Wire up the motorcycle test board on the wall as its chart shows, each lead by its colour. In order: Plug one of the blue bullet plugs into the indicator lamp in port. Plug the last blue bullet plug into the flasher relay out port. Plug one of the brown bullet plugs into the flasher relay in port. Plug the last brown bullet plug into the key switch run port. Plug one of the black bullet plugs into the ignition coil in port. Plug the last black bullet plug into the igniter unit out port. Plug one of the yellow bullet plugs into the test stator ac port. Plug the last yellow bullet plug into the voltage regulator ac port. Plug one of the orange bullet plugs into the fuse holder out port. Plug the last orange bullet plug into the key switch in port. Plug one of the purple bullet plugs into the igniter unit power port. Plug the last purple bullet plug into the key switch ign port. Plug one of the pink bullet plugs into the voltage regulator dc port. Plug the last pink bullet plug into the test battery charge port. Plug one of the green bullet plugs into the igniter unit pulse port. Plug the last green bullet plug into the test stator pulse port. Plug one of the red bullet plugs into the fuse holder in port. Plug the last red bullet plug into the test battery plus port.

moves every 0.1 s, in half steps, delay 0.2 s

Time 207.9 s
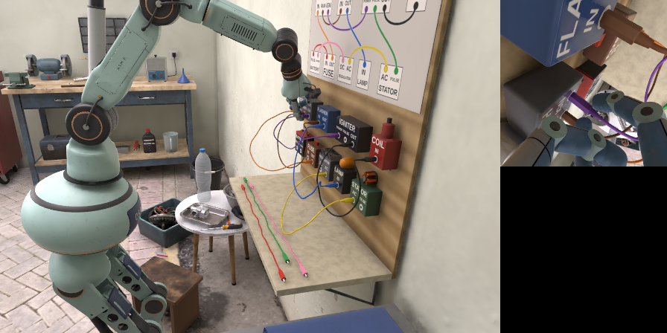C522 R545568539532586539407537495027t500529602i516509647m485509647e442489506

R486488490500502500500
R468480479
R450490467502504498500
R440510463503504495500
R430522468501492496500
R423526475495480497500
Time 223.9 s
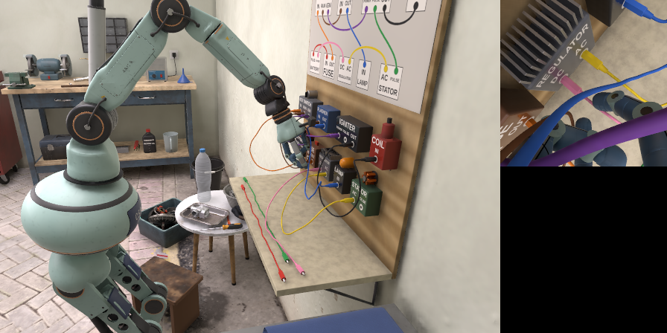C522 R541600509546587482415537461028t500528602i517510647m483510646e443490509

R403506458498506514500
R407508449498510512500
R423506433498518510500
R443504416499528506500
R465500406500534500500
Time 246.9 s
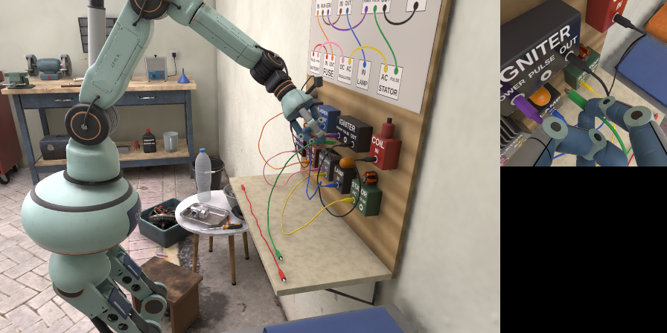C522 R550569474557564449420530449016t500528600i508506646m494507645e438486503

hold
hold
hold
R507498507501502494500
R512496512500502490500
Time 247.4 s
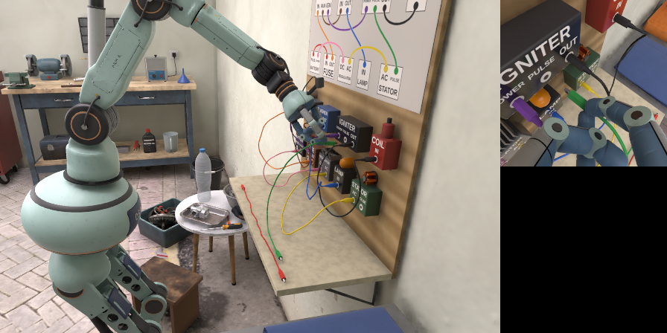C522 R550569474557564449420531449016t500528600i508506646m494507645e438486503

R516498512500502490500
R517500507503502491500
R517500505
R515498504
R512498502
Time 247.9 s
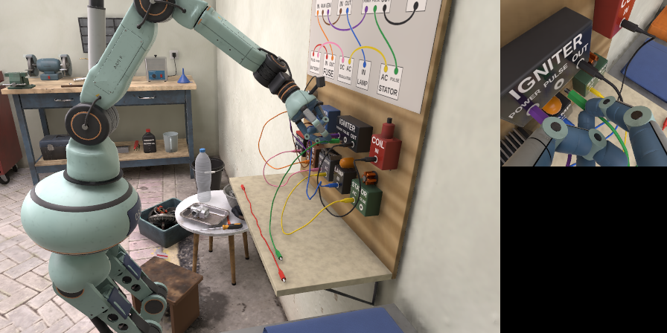C522 R554569477561561449421537451016t500528600i508506646m494507645e440488504

R510500502
R513500504
R515498504t500500499
Ri487496493m513495492
R509500503
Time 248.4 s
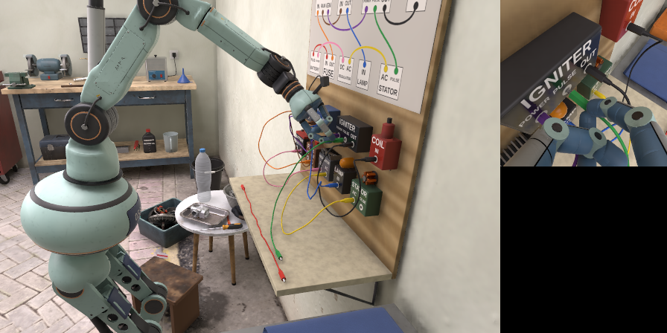C522 R556568477561561449421537451018t500528600i508509646m494510646e442489504

Rt500500501i487494493m513493492
hold
Rt500500502
Rt500500502i493491495m507489494
Ri488488491m511487491
hold
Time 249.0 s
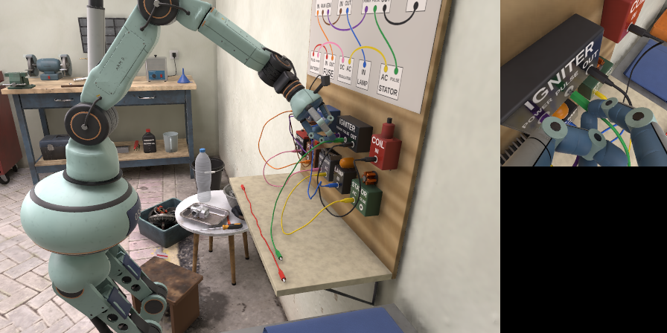C522 R556568478561561448421537451018t500528602i508509646m494510646e442489505

Rt500500498
Ri488492492m512491492
Rm512492492
Ri488492492
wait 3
R515500504
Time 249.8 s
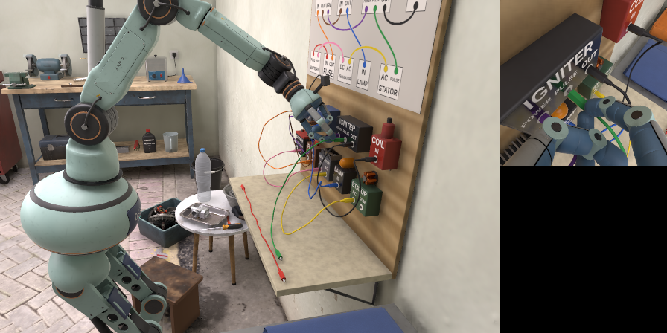C522 R556568478560561448421537451015t500528600i508506645m493506645e442489505

R521500505
R525500506500498498500
R527502506
R527502506
R523502507
R521502507
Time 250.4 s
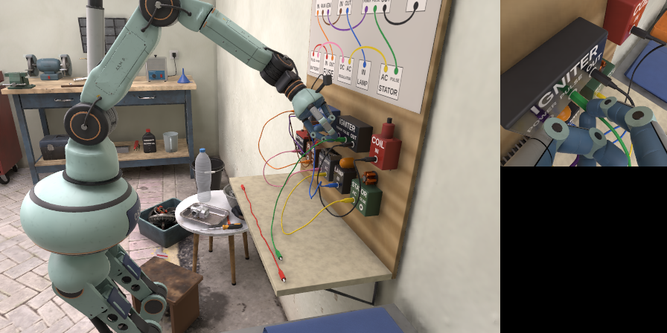C522 R558568478560561448421537451019t500528600i508509646m494510645e444491505

hold
R510502502
R504502501t500500502
R504502501
Rm511489492
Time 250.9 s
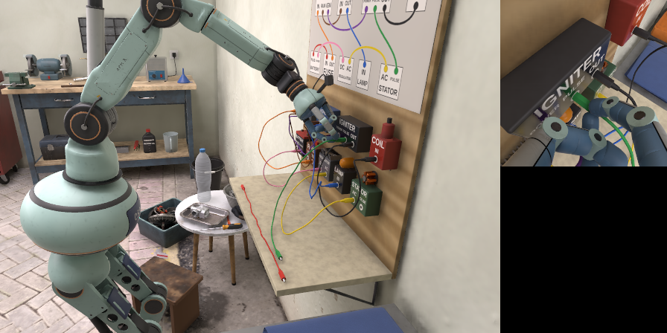C522 R558568478560561448421537451019t500528600i509508646m494510645e444490505

Ri487491491
Rt500500498
Ri504502499m497501498
Ri508504499m492504499
hold
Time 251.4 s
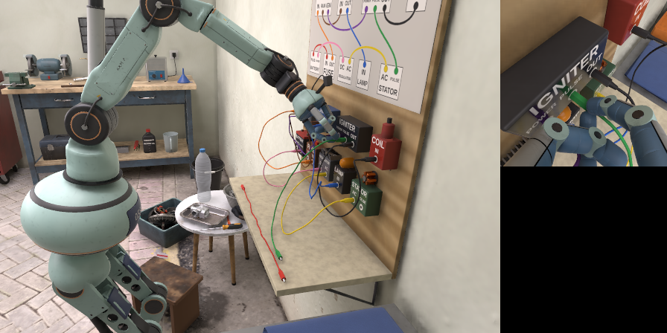C522 R558568478561560449421537451018t500528601i509507646m494509645e443490505

Ri508504500m490504500
Rt500500501i502501501m494499502
Ri499499502m497497503
Rt500500502i497498501m500496502
Ri498498501
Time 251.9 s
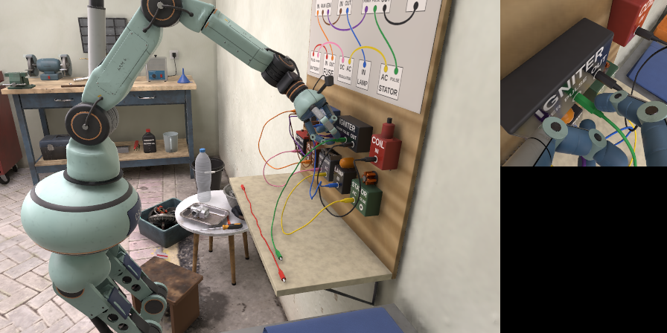C522 R559568478561560449422538450030t500528601i517511646m484512645e444490505

Rm501498500
hold
Rm500499501
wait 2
R481490505500498502500m501499500
R457480509500496502500
R433478500502492502500
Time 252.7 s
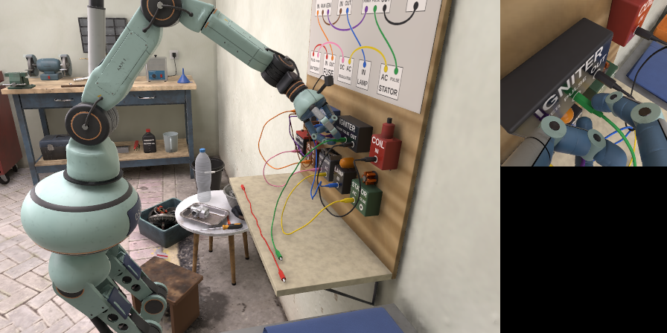C522 R559568478561560449422537450027t500528602i515509647m484510647e442489505

R419488486506492501500
R419500474514504498500
R430510468521520495500
R443516468523528492500
R449516471521530493500
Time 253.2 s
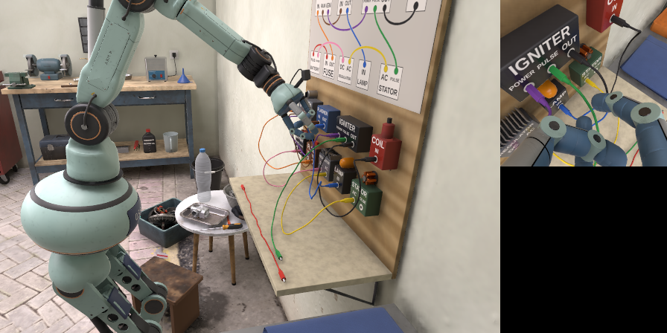C522 R540565476563563454423542452027t500528602i515509647m485509647e425480502

R455518472521530493500
R459520472521530493500
R464526473519532493500
R468530475517532493500
R472536474517532493500
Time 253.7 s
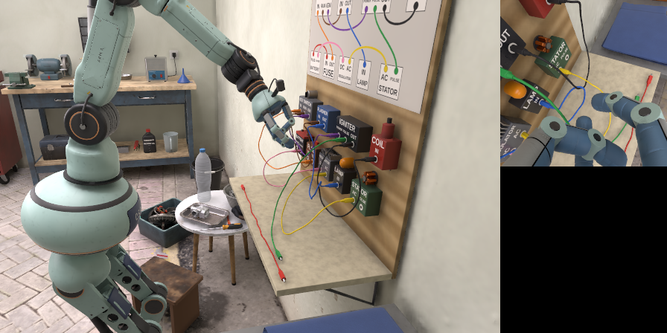C522 R527570468555568451418555485027t500528602i515509647m485509647e421478501

R478538473517532493500
R482544472517534493500
R484548472515534494500
R490550473515532494500
R492556475516534496500
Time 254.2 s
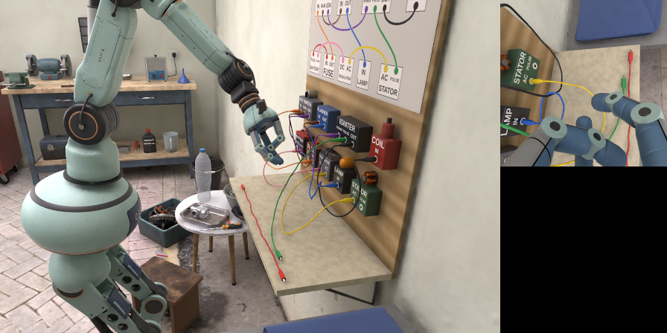C522 R520581460544573447423561520026t500528602i515509647m485509647e426480499

R496558474514534496500
R498560474511534494500
R498562474511534492500
R500564474513534492500
R501562478511534492500
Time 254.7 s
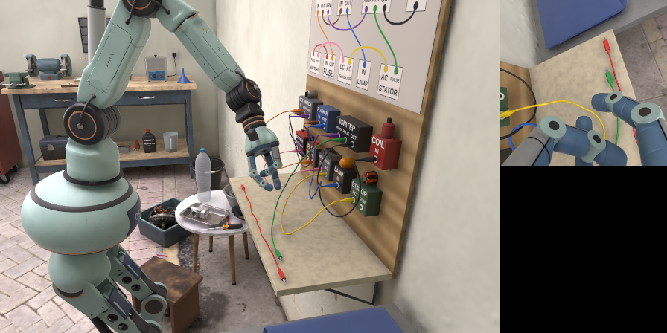C522 R518597453531578445438560550027t500528602i515509647m485509647e439487496

R503564479511534492500
R503566479509536491500
R505566479509534491500
R506558485507530491500
R504550489507526491500
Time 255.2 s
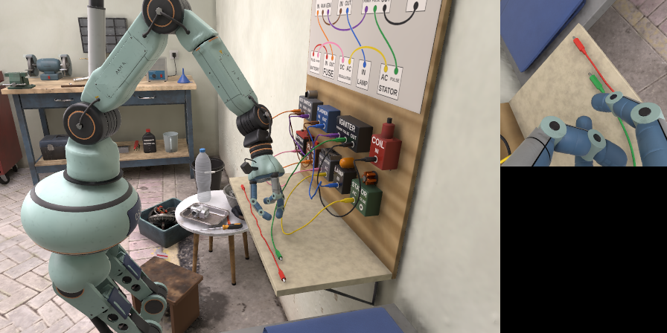C522 R518615447519581445463558573027t500528602i515509647m485509647e453498492

R503538493505518493500
R503528493503514495500
R502514498
hold
R500500500
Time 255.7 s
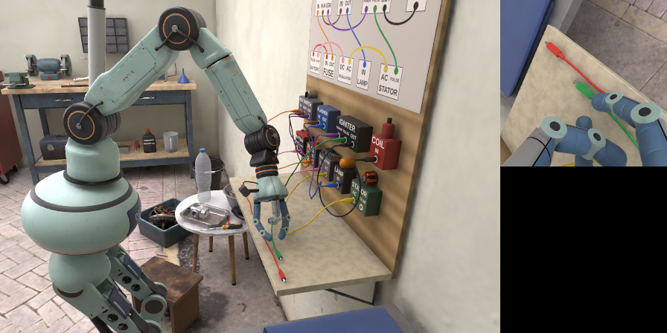C522 R519626444514583446482556581027t500528602i515509647m485509647e459505490

hold
R502502498
R502508490500498500500
R503518481498494498500
R510524486
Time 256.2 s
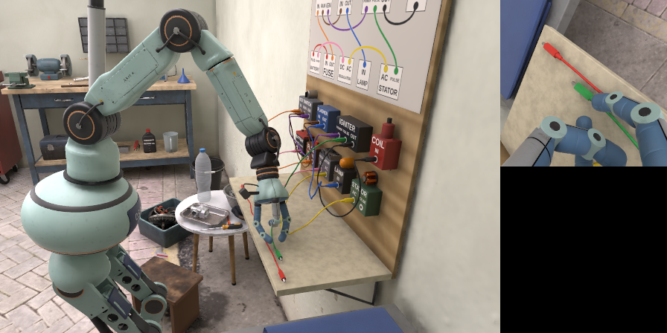C522 R519627443514583446481556581026t500528602i515509647m485509647e459505490

R516526498500496500500
R512524502
R504520501500500502500
R502510500
Ri499503501m499502501
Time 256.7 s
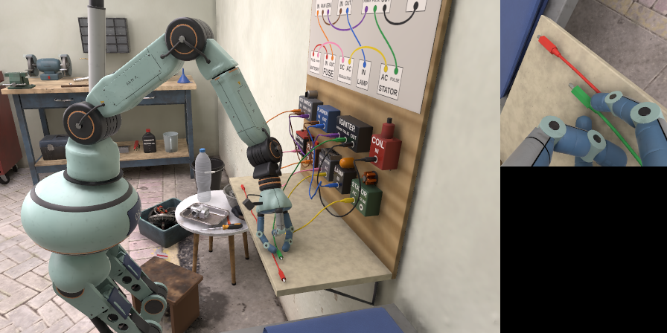C522 R521633442516582445479557580025t500528602i515507646m486507646e463510488

Ri499505501m498504501
Ri499508502m497506502
Ri499510502m496508503
Ri499512502m495509503
Ri500514503m495510504
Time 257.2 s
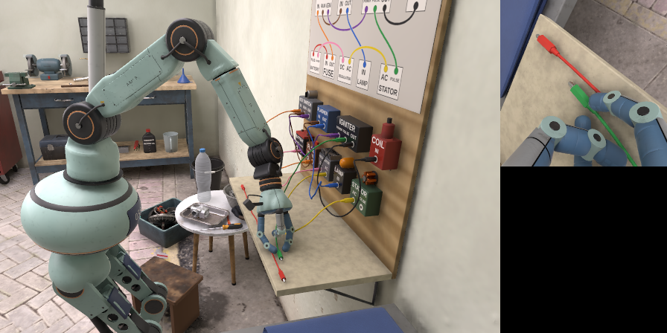C522 R521633442516582445479557580025t500528602i514507646m486508646e463510488

R502510498
R501510496
Ri502500500m499499500
Ri503499500m499498500
Ri504498500m499497500
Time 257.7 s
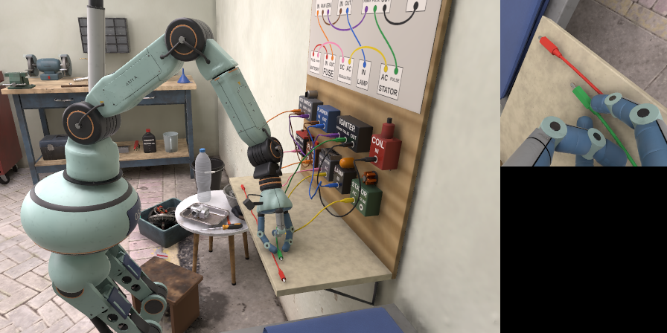C522 R521632442516582445479557579026t500528602i514509647m486510647e463510488

Ri505501501m498499501
Ri505504502m496502502
Ri505507504m495506504
Ri491499500m509498499
Ri486496495m515495493
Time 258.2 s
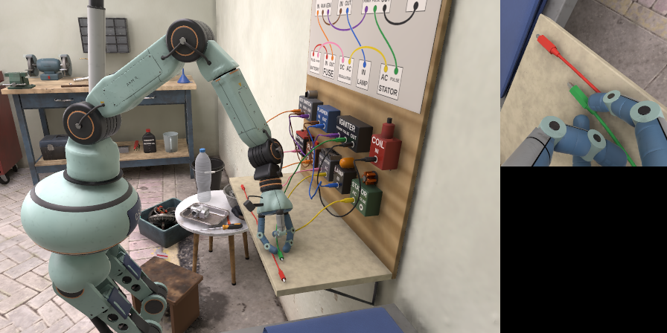C522 R522633441516582445479557580023t500528602i515506645m486505645e463511488

hold
Rm510497495
Ri494500498m507500497
Ri494501498
hold
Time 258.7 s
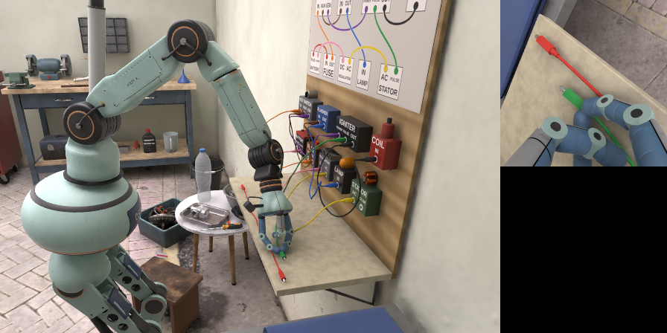C522 R522634441515582446479557580013t500528602i508503643m494502643e463511488

hold
Rt500500498
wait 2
R500484500500498500500
R497464505500496498500
R490444514498492500500
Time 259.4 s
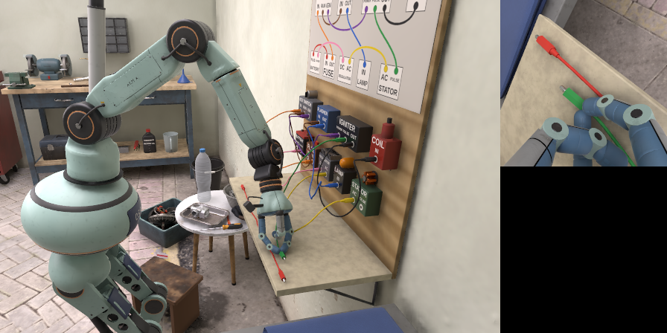C522 R522632441516582446478557579013t500528600i508503644m494503644e463510488

R485432521496484503500
R491432518500474498500
R502444510505468493500
R510450500508466489500
R516458498510468486500
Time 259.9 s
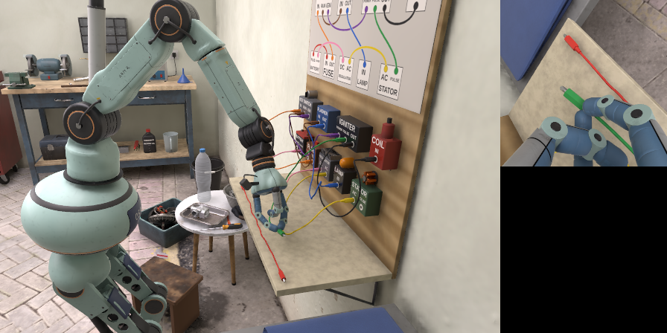C522 R520616445528582449465557574013t500528600i508503644m494503644e451496490

R519464495512468486500
R523468494512468486500
R525468492512470488500
R527470492513468490500
R531472491513466490500
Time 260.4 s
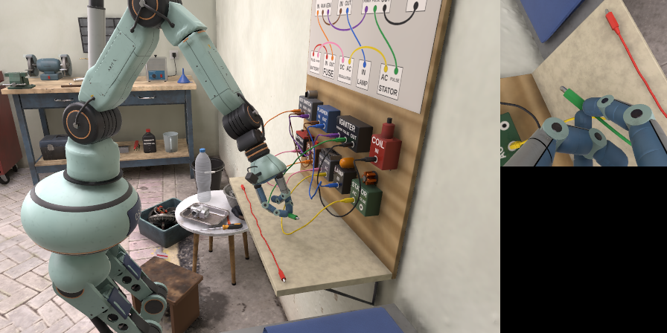C522 R526606445550581469451555567013t500528600i508503644m494503644e442490486

R533474491511466490500
R535476491509468495500
R535476491510466497500
R535480491508464497500
R537482490506464497500
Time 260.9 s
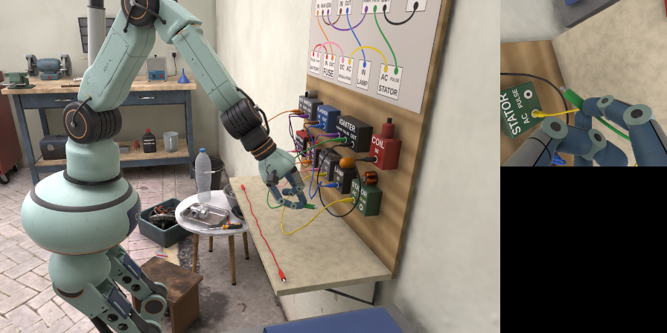C522 R535599443561579495435553554013t500528600i508503644m494503644e442492479

R537486492506464499500
R535488493504466501500
R536494495501466504500
R534498497499464506500
R534502499499464506500
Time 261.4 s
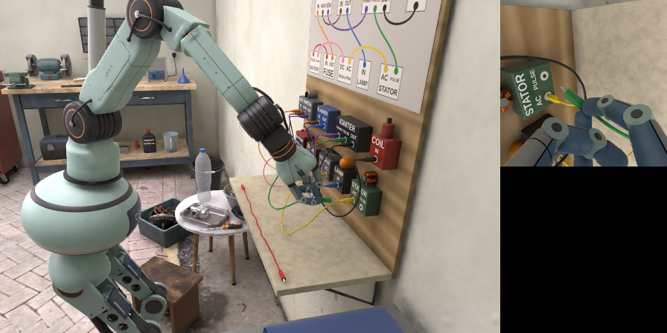C522 R545596441557580518420550532013t500528600i508503644m494503644e448499471

R534508499499466508500
R533514501495468509500
R531518503493468509500
R525520504493472509500
R521522503495478509500
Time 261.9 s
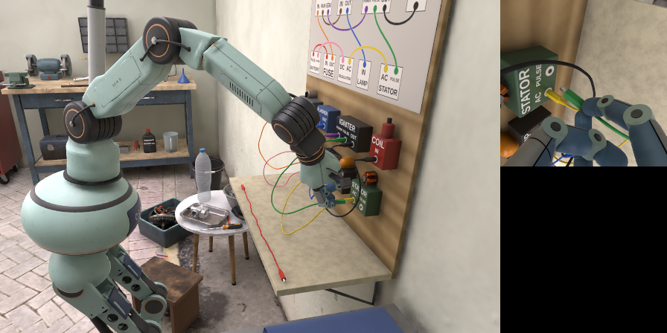C522 R553599442542585531410543502013t500528600i508503644m494503644e458514465

R517518504497484507500
R511514504497490505500
R505506503498494500500
hold
R500500498500500500500
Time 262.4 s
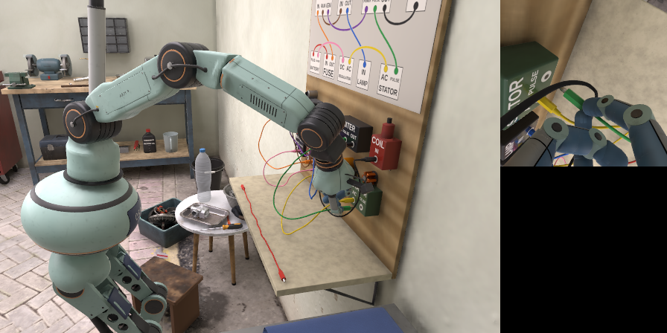C522 R557603443532589533408538488013t500528600i508503644m493503644e464523464

hold
hold
R504500501501506496500
R509502503502512490500
R510502502502512488500
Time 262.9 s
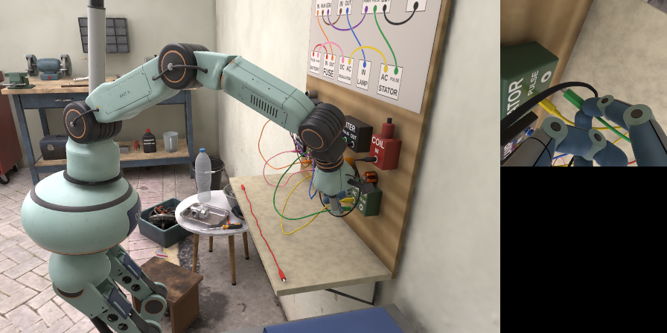C522 R557603443534588533409539490013t500528600i508503644m493503644e463523464

R512500502503508491500
R514500502501504496500
R515500504500502498500
R513500504
R510500502
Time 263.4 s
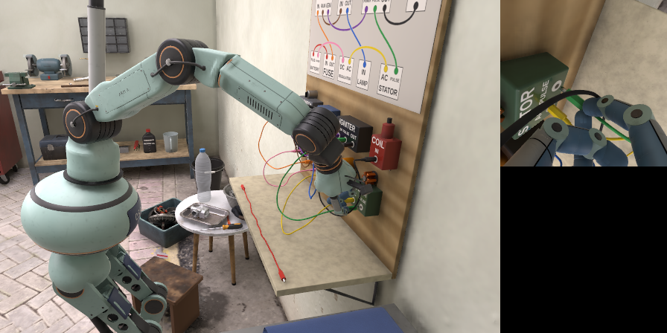C522 R561603443542585532411545496013t500528600i508503644m493503644e463522464

R510498502
R512496502
R510498502
hold
hold
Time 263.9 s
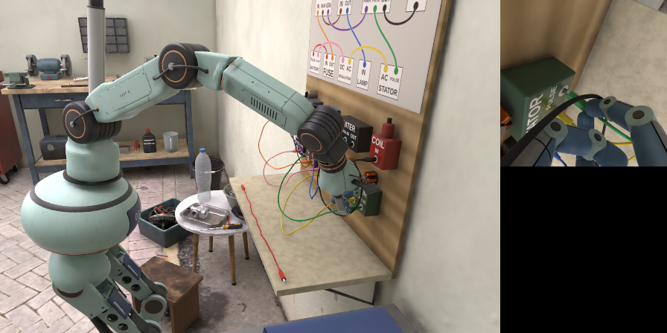C522 R563603444542585532411545496016t500528600i508507645m493507645e464524464

Rt500499499
Ri492492495m509491494
Ri486489490m513489490
Rt500500501
hold
Rt500501502i487492491m514491490
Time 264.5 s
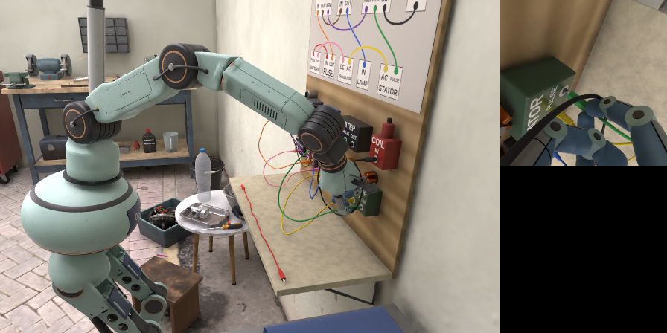C522 R562603444542585532411545496015t500527600i507506644m493506644e464524464

Rt500501502
hold
hold
hold
hold
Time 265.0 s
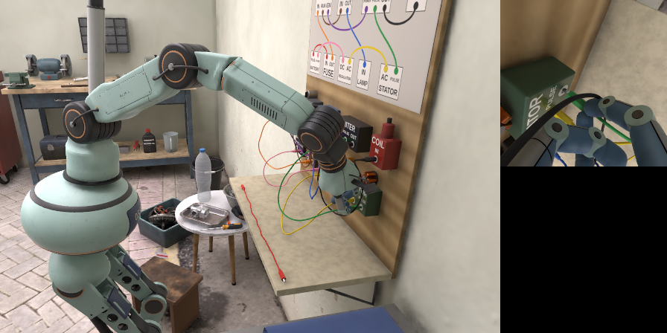C522 R562603444541585532411545496015t500528602i507505644m493506644e464524464

R515500504
R521498505
R525498506
R528498508
R528500508
R528500508
R525500506
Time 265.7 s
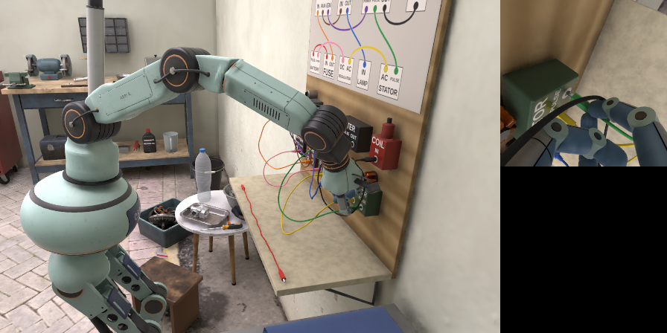C522 R564603444541586532410544496022t500529602i508512645m493512645e466527464

hold
R502504502t500500498i484492490m514494491
R486502498t500499498i488494492m511497493
R488500498
hold
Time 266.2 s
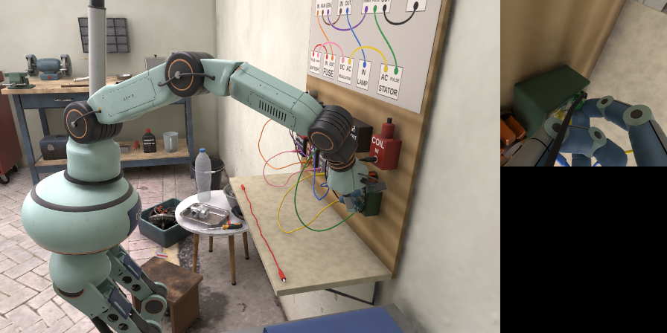C522 R567603445542585532411545496010t500528601i506503643m496499640e466526465

R500500500
Rt500500501
hold
Rt500501502
hold
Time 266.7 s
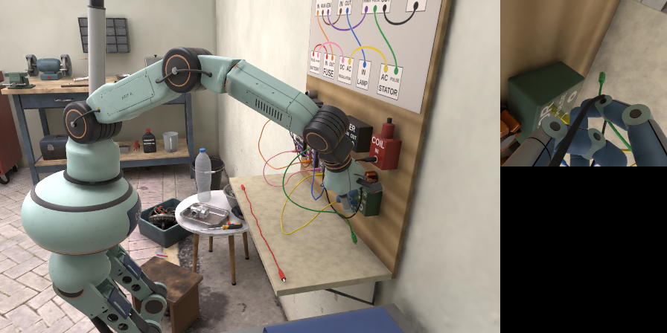C522 R565603445542585532411545496010t500528601i506502642m498495639e465526465

hold
Rt500500498
hold
hold
hold
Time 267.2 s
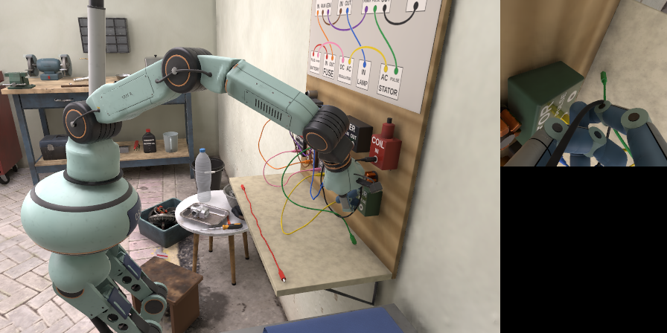C522 R565603445542585532411545496012t500528601i501504641m506492632e465526465

hold
Rt500500501
hold
Rt500500502
hold
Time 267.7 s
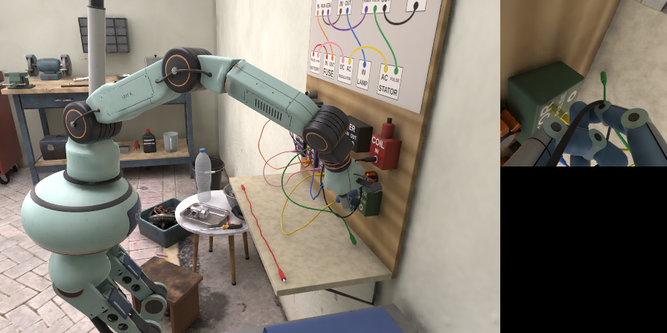C522 R565603445542585532411545496012t500528601i501504641m506492632e465526465

hold
Rt500500498
hold
Ri514505506m489511510
Rm487512511
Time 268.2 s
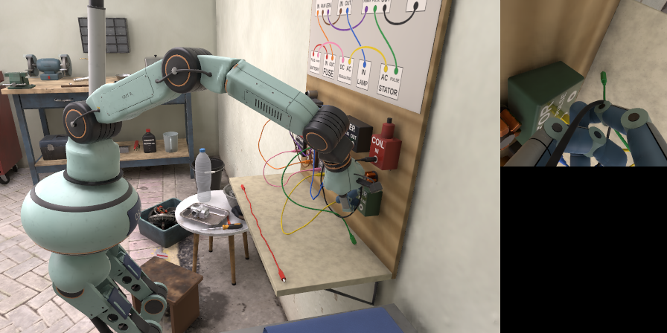C522 R565603445542585532411545496012t500528601i501504641m506492632e465526465

hold
Rt500500501m487510508
Rm489507505
Rt500500502
hold
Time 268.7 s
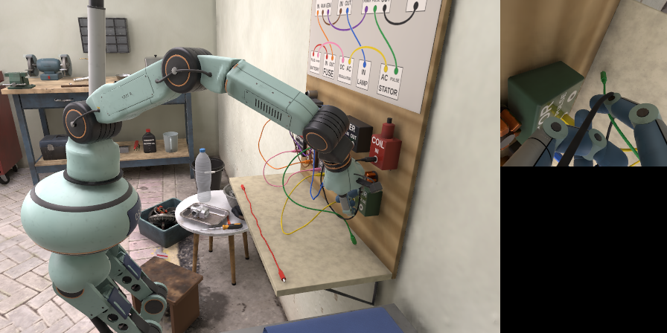C522 R565603445542585532411545496020t500528601i514509647m492505644e465526465

hold
Rt500500498
hold
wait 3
R487488494500502502500t500500501
R472476488500504502500t500500502
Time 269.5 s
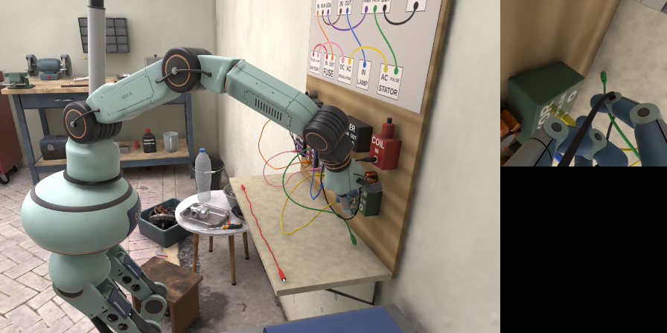C522 R565603445542585532411545496025t500528600i514509647m485508647e465526465

R453466485503506504500
R439462483503508506500
R428464481503510508500t500500501
R424470481503510510500
R431480482503508510500
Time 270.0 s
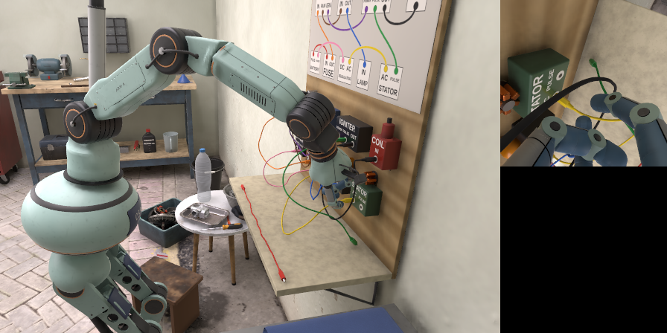C522 R552594440541586530409542503026t500528602i514509647m485509647e457512465

R441490487503508508500
R456496489503506508500
R469496493503504506500
R483498496
R494498499
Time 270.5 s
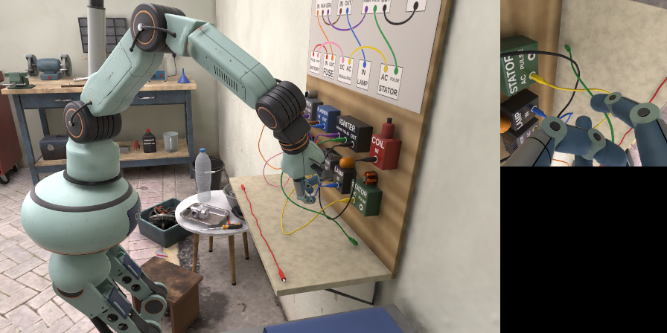C522 R537591437538588530407536511026t500528603i514509647m485509647e449503466

hold
hold
R505510507500502500500
R510518515500506500500
R515526520500510500500
R520532525500512500500
